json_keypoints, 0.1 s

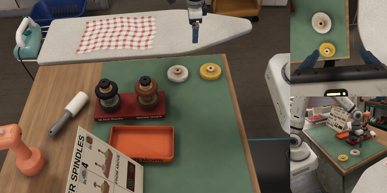R 448 -204 186, 0 0 -100, 0 -100 0, 110. Base. Camera 542 739 903, 10 -64 -76, -99 -3 -10
{"arm": {"points": [448.2, -203.7, 306.1, 448.3, -138.7, 186.1, 448.3, -268.7, 186.1]}, "base": [0.0, 0.0, 0.000]}

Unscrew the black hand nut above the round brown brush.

{"arm": {"points": [449.3, -203.7, 305.6, 449.2, -138.7, 185.6, 449.3, -268.7, 185.6]}, "base": [0.4, 0.0, 0.000]}
